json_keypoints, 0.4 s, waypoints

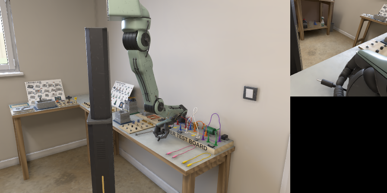R 278 274 16, -23 -35 -91, -84 55 0, 0, tips 23 47 129, 25 64 131, 8 52 79, -14 50 71. Base. Camera -58 -1091 671, 16 96 -23, 99 -16 0
{"arm": {"points": [305.7, 316.6, 124.6, 286.5, 269.0, 15.7, 269.8, 279.9, 15.7], "thumb": [22.8, 46.6, 128.9], "index": [24.8, 64.1, 131.4], "middle": [8.5, 52.4, 79.0], "ring": [-13.7, 49.7, 70.9]}, "base": [0.0, 0.0, 0.000]}

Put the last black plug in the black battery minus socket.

{"arm": {"points": [305.1, 319.9, 139.2, 289.2, 275.1, 28.6, 272.8, 286.5, 28.1], "thumb": [23.8, 56.6, 123.9], "index": [26.8, 54.1, 125.4], "middle": [8.5, 53.4, 77.0], "ring": [-13.7, 50.5, 68.8]}, "base": [0.1, 0.0, 0.000]}
